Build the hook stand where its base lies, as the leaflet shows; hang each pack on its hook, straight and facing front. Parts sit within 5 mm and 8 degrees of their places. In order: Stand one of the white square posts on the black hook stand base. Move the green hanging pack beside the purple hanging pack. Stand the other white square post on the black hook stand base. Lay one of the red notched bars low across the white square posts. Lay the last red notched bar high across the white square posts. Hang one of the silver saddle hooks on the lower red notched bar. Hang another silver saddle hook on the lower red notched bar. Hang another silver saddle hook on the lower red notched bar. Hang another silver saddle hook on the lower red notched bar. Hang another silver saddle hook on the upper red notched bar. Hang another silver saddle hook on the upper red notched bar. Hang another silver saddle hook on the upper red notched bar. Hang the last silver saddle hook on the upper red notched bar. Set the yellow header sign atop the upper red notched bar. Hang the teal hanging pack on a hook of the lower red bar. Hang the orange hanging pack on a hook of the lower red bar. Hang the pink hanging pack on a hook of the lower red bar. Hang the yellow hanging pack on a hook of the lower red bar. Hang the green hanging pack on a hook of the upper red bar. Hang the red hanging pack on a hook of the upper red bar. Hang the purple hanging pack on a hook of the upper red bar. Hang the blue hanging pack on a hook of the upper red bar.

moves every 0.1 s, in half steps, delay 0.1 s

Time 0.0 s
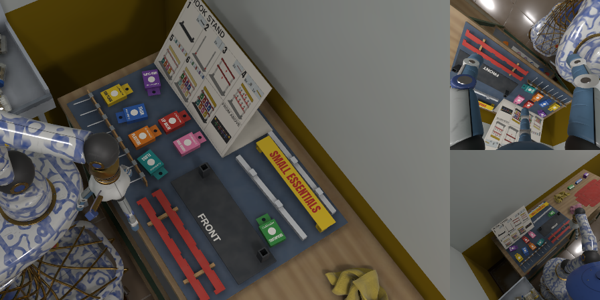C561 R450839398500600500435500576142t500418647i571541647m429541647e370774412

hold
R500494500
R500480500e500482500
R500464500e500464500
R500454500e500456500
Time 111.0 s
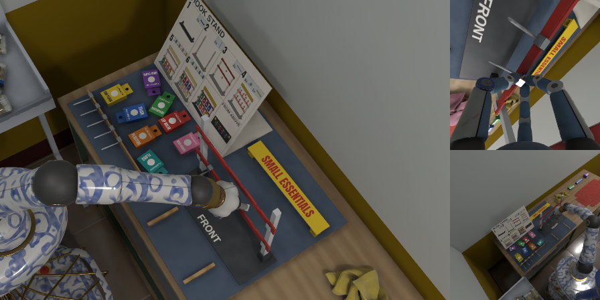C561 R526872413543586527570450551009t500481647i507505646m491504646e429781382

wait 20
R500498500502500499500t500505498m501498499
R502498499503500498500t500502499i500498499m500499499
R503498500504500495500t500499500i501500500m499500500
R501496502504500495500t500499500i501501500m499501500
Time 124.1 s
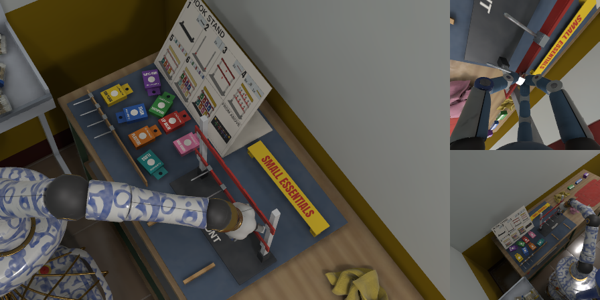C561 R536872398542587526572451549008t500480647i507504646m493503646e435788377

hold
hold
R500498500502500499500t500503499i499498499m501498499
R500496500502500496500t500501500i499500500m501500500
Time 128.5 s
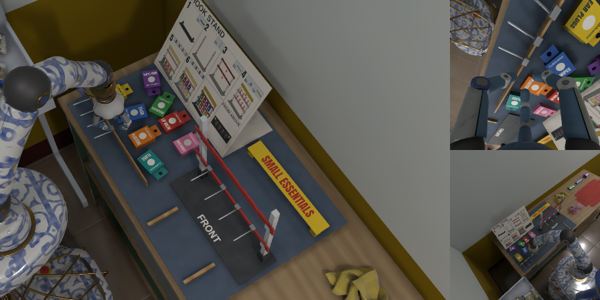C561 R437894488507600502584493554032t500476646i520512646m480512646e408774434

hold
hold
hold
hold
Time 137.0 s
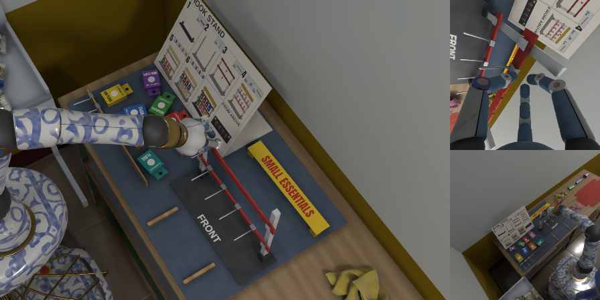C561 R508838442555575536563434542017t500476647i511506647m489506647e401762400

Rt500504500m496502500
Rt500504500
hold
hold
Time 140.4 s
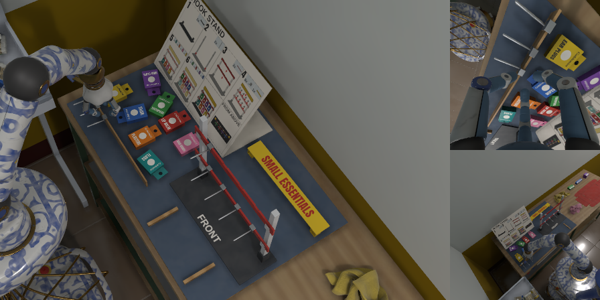C561 R428896500506600504584493554032t500476647i521512647m480512647e405777442

R504538499
R502532499
R499518498
R500506500
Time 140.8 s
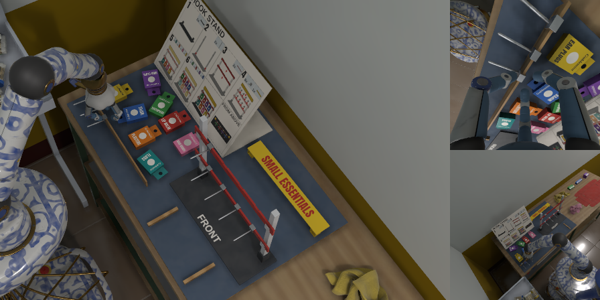C561 R429903500506600504584493554032t500476647i521512647m480512647e407781446

hold
Rt500503500i497498500m502499500
R500500500t500505500i495497500m504498500
Rt500505500m504498500
Rt500505500i495497500m504498500
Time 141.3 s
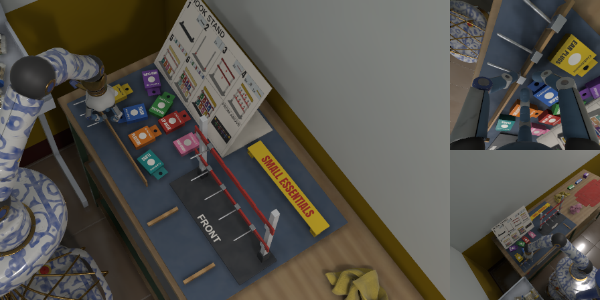C561 R429904500506600504584493554028t500478647i519511647m481511647e407781446

Rt500501500i495497500m504497500
Ri495497500m504497500
Ri495497500m505497500
Ri495497500m505498500
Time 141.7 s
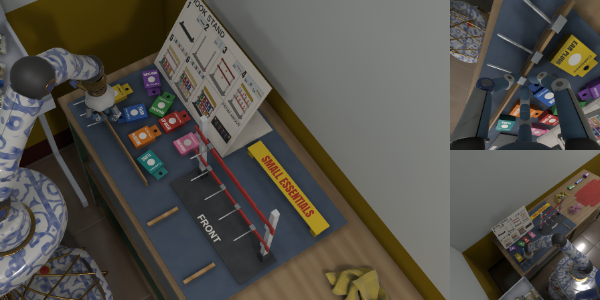C561 R429904500506600504584493554019t500481647i513508647m485508647e407781446

Ri495497500m505498500
Ri494497500m505497500
Ri499499499m505497500
Rt500502499i498498498m501499499
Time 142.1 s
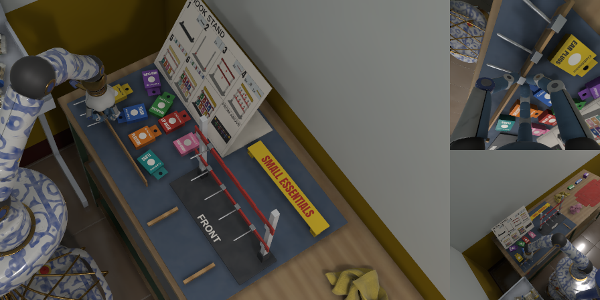C561 R429904500506600504584493554012t500480647i509506648m490506647e407781446

Rt500506498i495496497m504497497
Rt500507497i493495496m504497496
Ri494495497
Ri496496498
hold
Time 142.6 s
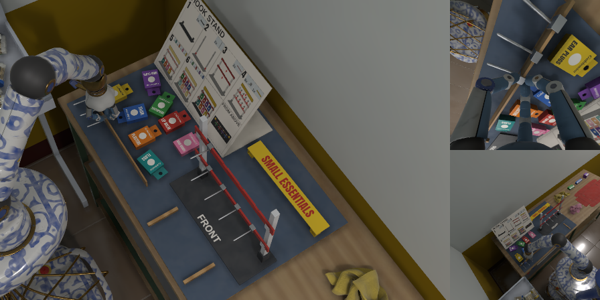C561 R429904500506600504584493554008t500481647i506505646m493505646e407781446

Rm503496498
hold
R500496500
R502480499
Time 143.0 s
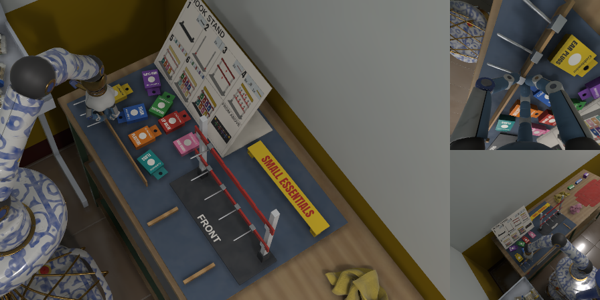C561 R429904500506600504584493554008t500481647i506505647m493505646e407781446

R502460499i495496496m505497497
R505440494
R513428487500500497500
R527416476499500496500
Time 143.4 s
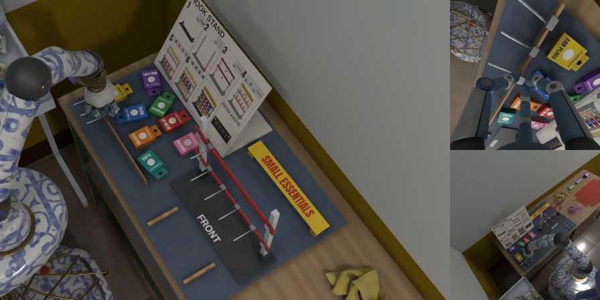C561 R430896500506600504584492554008t500481647i506505646m493505646e406777442

R539406465499502496500
R552406452499502493500
R563408441498502491500
R571414435500500490500
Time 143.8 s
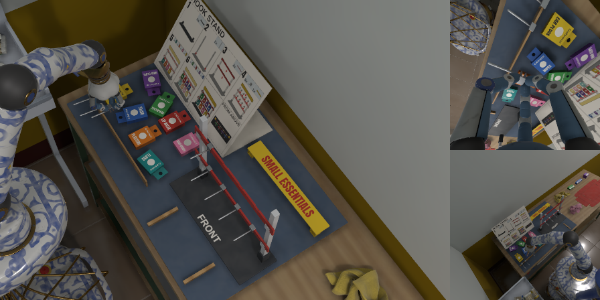C561 R438877493511599504584489553008t500481647i506505646m493505646e401769430

R579418429500500490500
R582426426500500490500
R583432425501500489500
R583438425501500489500
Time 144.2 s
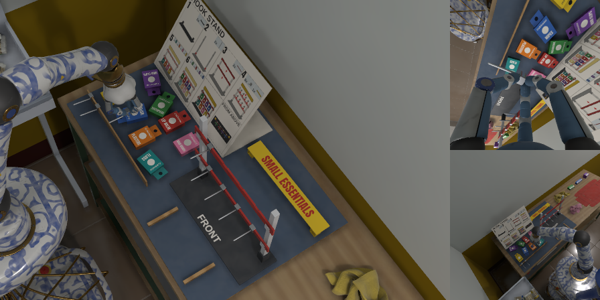C561 R454860478518598505583483553008t500481647i506505646m493505646e396763418

R585444424503500490500
R589450423504500489500
R593452420507500489500
R594454416509498488500
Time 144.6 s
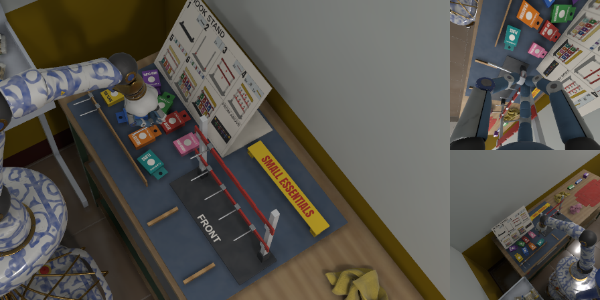C561 R472847461525597507581475553008t500481647i506505646m493505646e395761411

R596460415510498490500
R596468418511498489500
R597472417511498489500
R591478422511498489500
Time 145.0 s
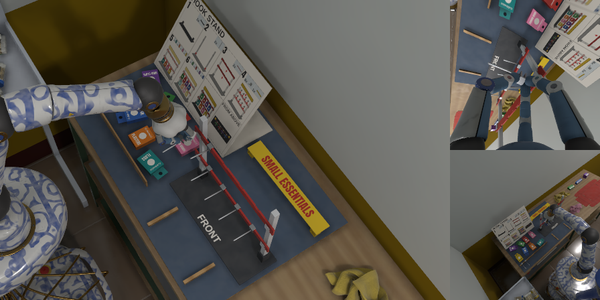C561 R492839444531594515578466552008t500481647i506505646m493505646e399762406

R584486429514498489500
R571496445514498489500
R556502459511500489500
R534504476507500492500
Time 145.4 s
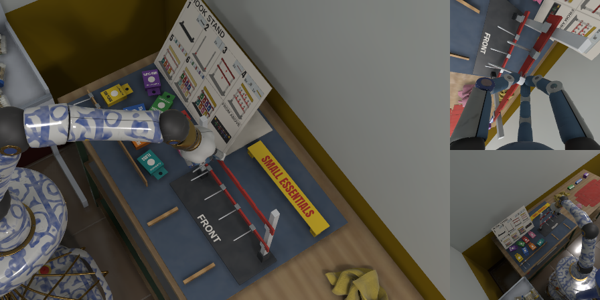C561 R510836429537589525574455550008t500481647i506505646m493505646e408765401

R514502489504500495500
R503500498
hold
hold
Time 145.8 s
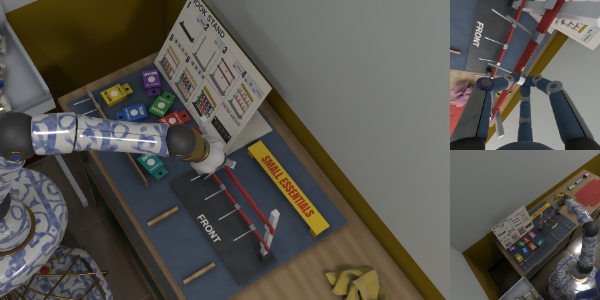C561 R515836426541587528572451548008t500481647i506505646m493505646e410766400

hold
hold
R502510503497498500500
R502518506496496501500
R501522504
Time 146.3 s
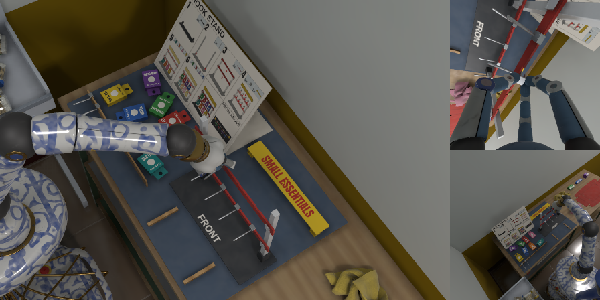C561 R515837426541587527572451549008t500481647i506505646m493505646e410766400

R501518502
R504510502
R505504504
R505502504502500499500
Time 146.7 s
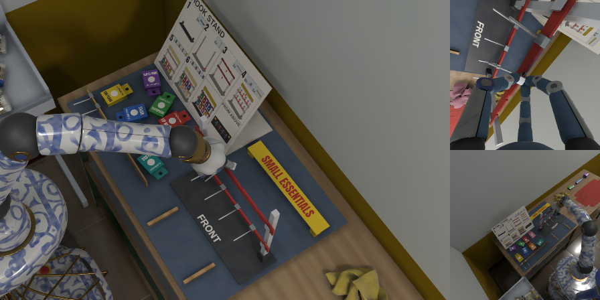C561 R516841427540588527572452550008t500481647i506505646m493505646e412767400

R504500502502500496500
hold
hold
hold
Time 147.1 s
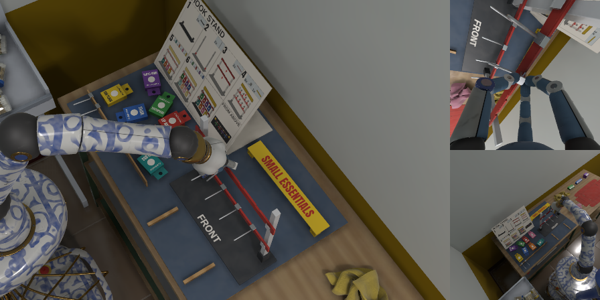C561 R516841427542587527571450550008t500481647i506505646m493505646e412767400

hold
hold
R501498502502500499500t500503499i497498499m502498499
R501498502502500496500t500501500i499500500m501500500
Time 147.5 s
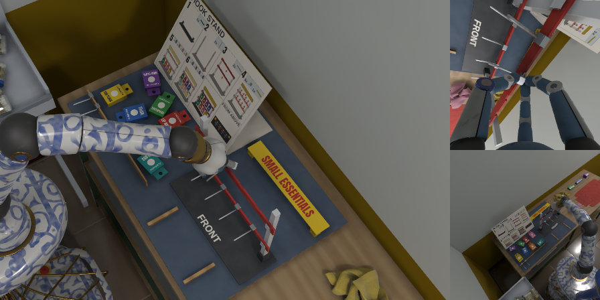C561 R516841427542587527571450550008t500481647i506505646m493505646e412767400

R500498500504500495500t500499500i501500500m499501500
R500496500504500495500t500498500i501501500m498501500
R503496500504500495500t500498499i502501499
R501498502504500495500t500498500m498501500
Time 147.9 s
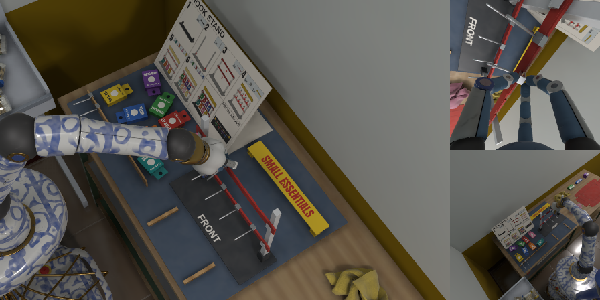C561 R517840427545584530569446549011t500479647i507506647m492506646e411766399

R501498502507500492500t500499500i502501500m498501500
R501496502509500488500i502501500
R503496500510500487500
R503496500510500487500
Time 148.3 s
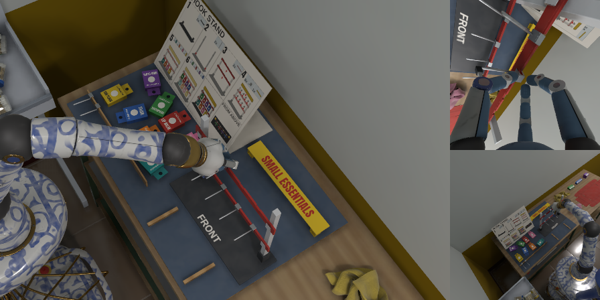C561 R517839428550580534565439546015t500478647i509507646m490507646e409765398

R495488496505500491500i502501500m498501500
R487482493t500502499i505502500m496502500
R489484493t500503500i505502501m496502501
Rt500504500m496501501
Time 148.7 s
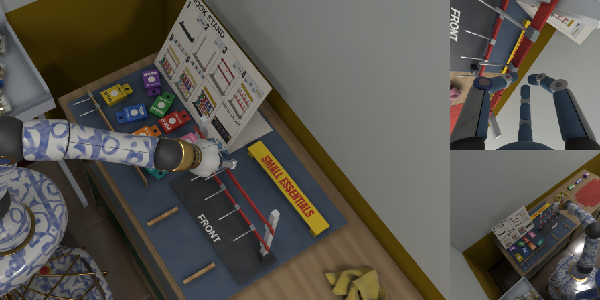C561 R516837427555575536562434544018t500478647i512508646m488508646e406764396

hold
hold
Ri501500500
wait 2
R478496507498496507500t500495500i505503500m495503500
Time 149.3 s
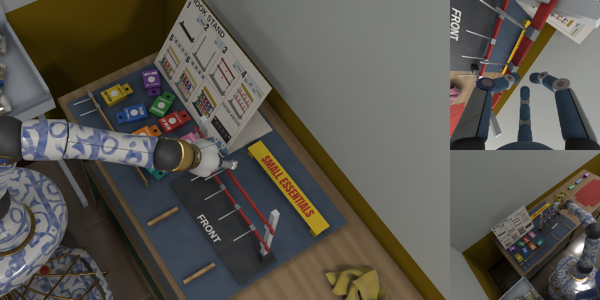C561 R516836427555576536562435544020t500482647i515509647m485509647e405764396

R455492517495494514500t500494500i506503500
R438500538492490519500m495503500
R429512558490486526500
R423524573489484529500
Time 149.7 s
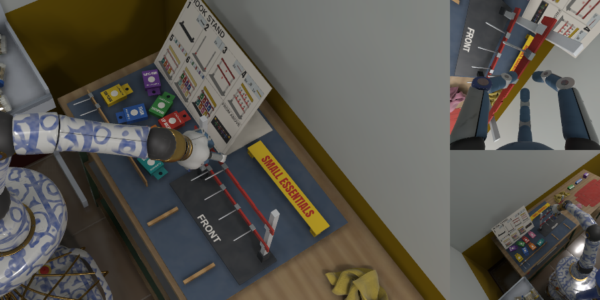C561 R506837433544582536566443550031t500476647i520512647m480511647e402762398

R416532581488482527500
R412536586488484527500
R412540586487486525500
R414542585487490523500
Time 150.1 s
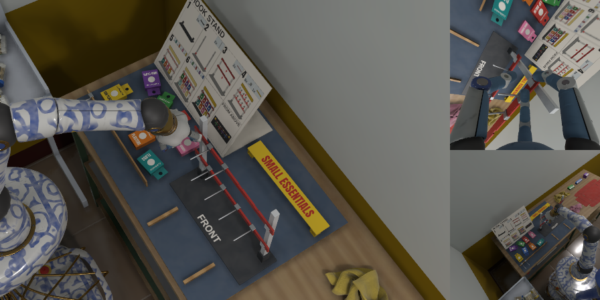C561 R487844450523592532569461561032t500476647i521512647m479512647e400762403

R416544584488492520500
R414546582488494517500
R414548582487496515500
R416548581487500513500
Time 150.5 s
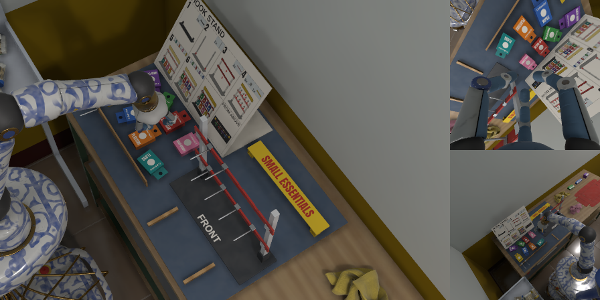C561 R469854467509597524570477568033t500476647i521512647m479512647e401763409

R416550581487502510500e515514539
R416552578487504510500
R417554575488506507500
R417558575489510506500
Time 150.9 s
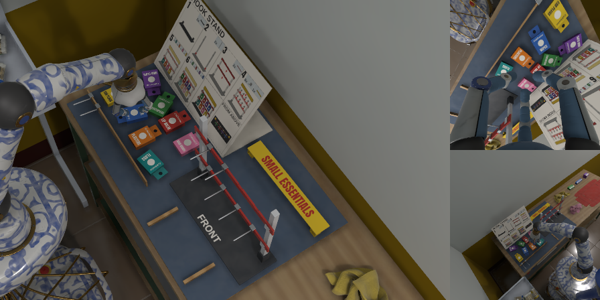C561 R451865484502599514572489568033t500476647i521512647m479512647e404766418

R418560574490512503500
R423564570491514502500
R426568565493514498500
R433570557496514495500
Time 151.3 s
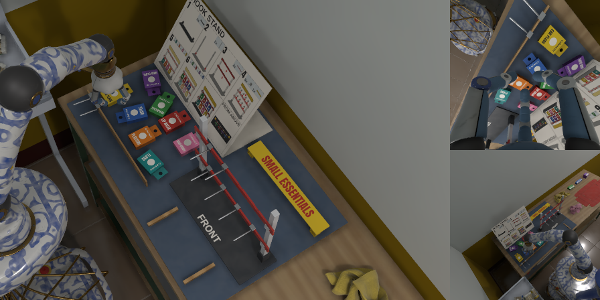C561 R434878500502600506579495562033t500476647i521512647m479512647e405771432

R443568550498512494500
R455566537499510496500
R470560526500506497500
R484536512
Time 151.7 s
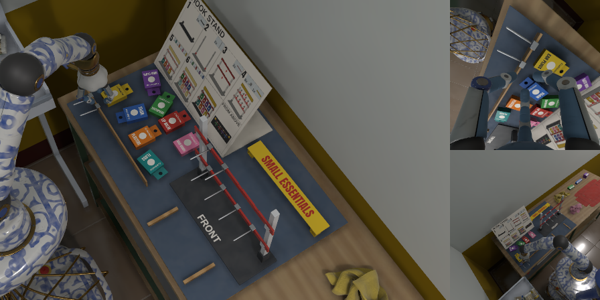C561 R423893509505600503583494555033t500476647i521512647m479512647e402778446

R495510504502502499500
hold
hold
hold
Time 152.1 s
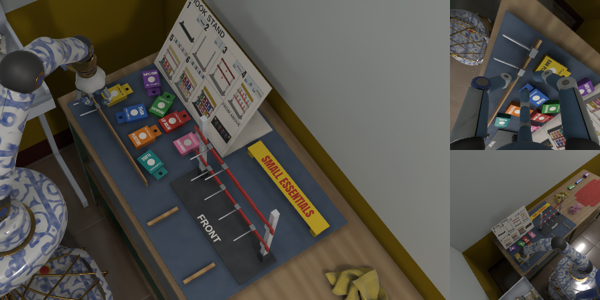C561 R422896510506600504584493554033t500476647i521512647m479512647e401780449

R502518499
R504534499
R503538500
R502532499502500499500
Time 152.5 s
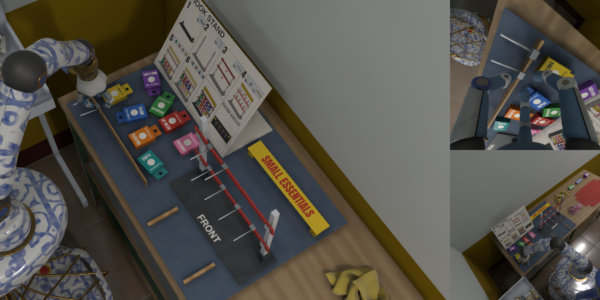C561 R423900511506600504584493554033t500476647i521512647m479512647e402782451

R500520497
hold
hold
Rt500503500i497498500m503499500
Rt500506500i495497500m505497500
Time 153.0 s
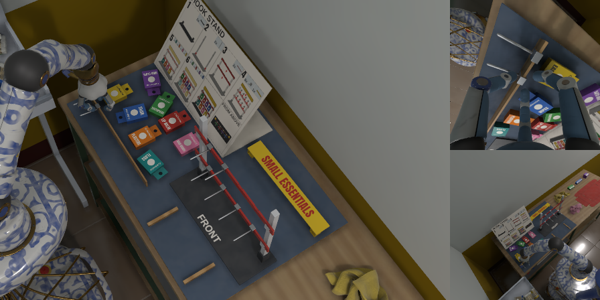C561 R423904510507600504584492554032t500476647i521512647m479512647e403784453

hold
Rt500506500i495497500m505497500
Rt500503500i495497500m505497500
Rt500500499i495497500m505497500
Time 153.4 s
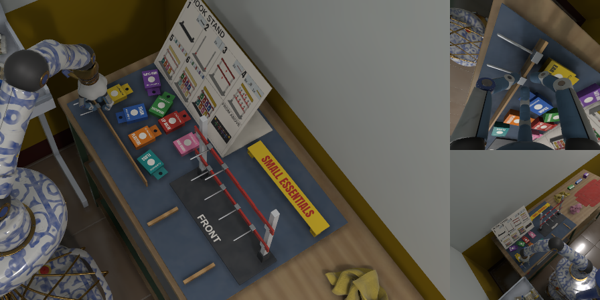C561 R422904510507600504584492554021t500481647i516509647m484509647e402784453

Rt500500499i495497499m505497499
Ri495497499m505497499
Ri495497500m505497500
Ri499500500
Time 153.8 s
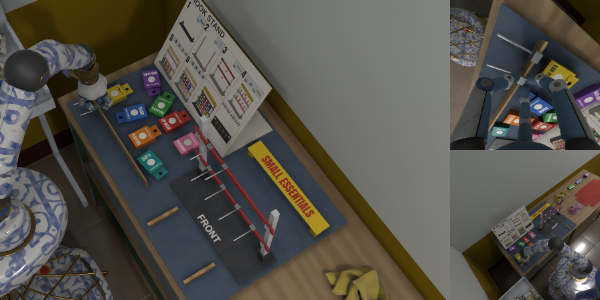C561 R423904510507600504584492554013t500481647i511506647m490506646e402784453

Rt500504498i497498498m503498498
Rt500506498i496497497m504497497
Rm503497497
Rt500507498i497496498
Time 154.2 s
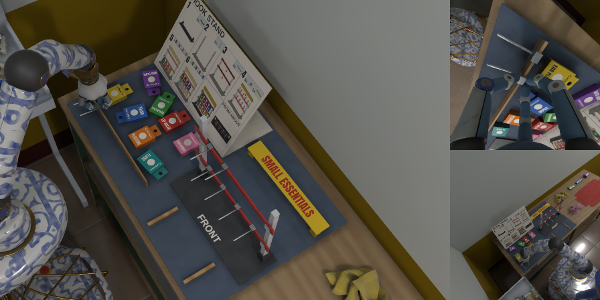C561 R423904510507600504584492554010t500481647i508505646m492505646e403784453

Rt500506498
Rm503496498
hold
R501496502
R501480502
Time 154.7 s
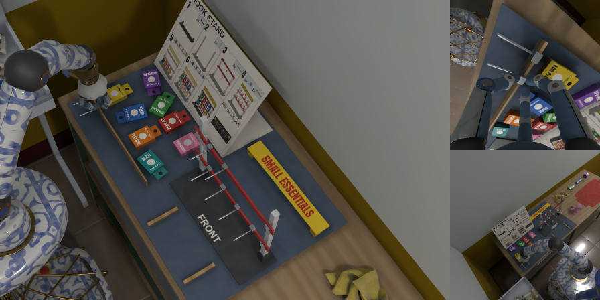C561 R423904510507600504584492554009t500481647i508505646m492505646e403784453

R502462499
R507444492
R516434488500500497500i499496499m501496499
R529424475502500496500
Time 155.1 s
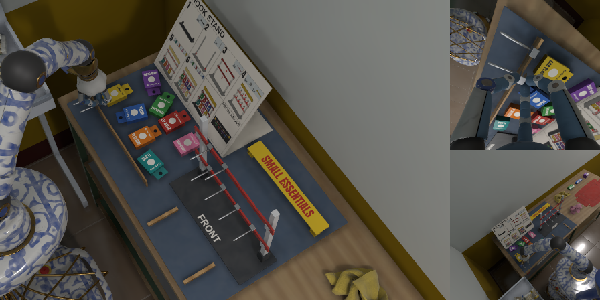C561 R423897510507600504584492554009t500481647i508505646m492505646e402780449

R542418462502500496500
R557416450502500496500
R567418443501500494500
R574422435501500494500
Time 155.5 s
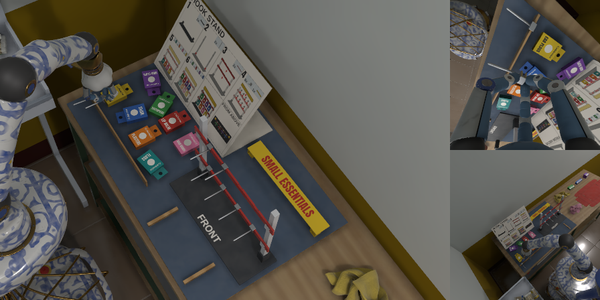C561 R432880502510599506583488554009t500481647i508505646m492505646e400772437

R577428430
R582434426502500496500
R587436422501500494500
R587440420501502494500
